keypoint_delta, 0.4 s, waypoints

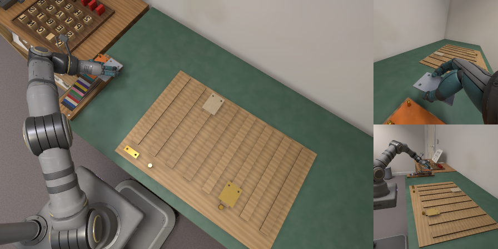R -254 744 491, 38 76 54, 88 -11 -47, 47, tips 13 7 104, 17 60 105, 4 73 105. Base. Camera 1702, 4 94 34, 100 -4 0

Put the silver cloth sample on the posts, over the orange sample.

R501500499513498494486501508t500507500i500501500m500493499 B500524500
